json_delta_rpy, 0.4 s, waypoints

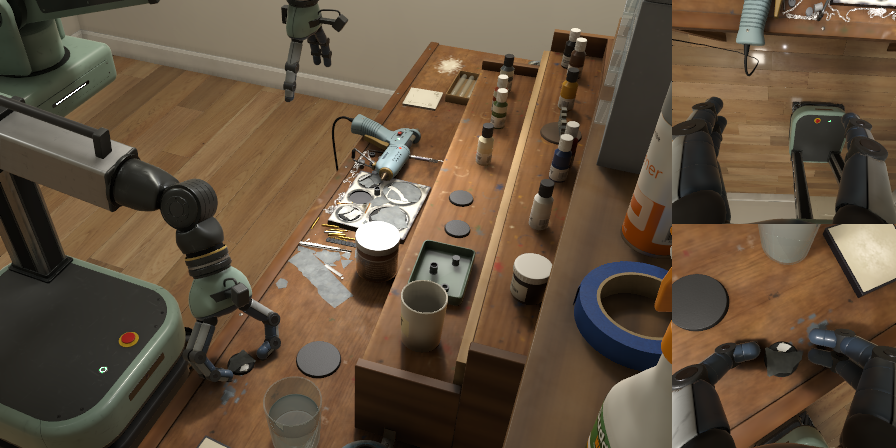R 749 -239 7, 46 -35 -82, -45 -88 13, 48, tips 0 -33 130, 12 32 132, -12 32 132. L 583 330 148, 0 0 -100, 0 -100 0, 126, tips 0 75 145, 12 -74 147, -12 -74 147. Camera 1113 -729 779, -31 69 -65, 92 40 -2

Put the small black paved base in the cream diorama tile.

{"right": {"position": {"x": -0.3, "y": 0.1, "z": -5.4}, "rotation": {"roll": -0.2, "pitch": 0.3, "yaw": 0.0}, "grip": 0.35, "thumb": {"thumb_x": 0.0, "thumb_y": -0.3, "thumb_z": 1.4}, "index": {"index_x": 0.0, "index_y": -1.0, "index_z": 0.0}, "middle": {"middle_x": 0.0, "middle_y": -0.3, "middle_z": 0.0}}, "left": {"position": {"x": 0.3, "y": -0.2, "z": -0.1}}}
